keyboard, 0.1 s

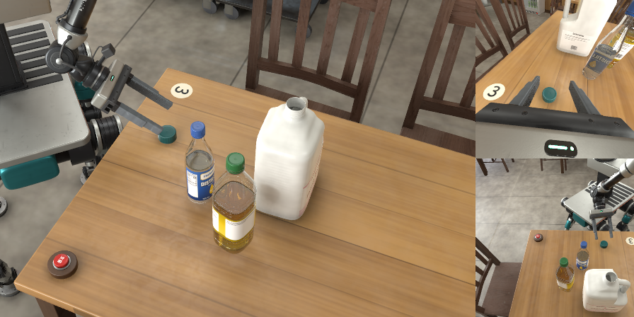R -165 1121 1090, 82 55 -17, -20 0 -98, 77. Camera 1205, 1 76 65, 100 -2 0

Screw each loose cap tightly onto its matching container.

> a1 f5 w1
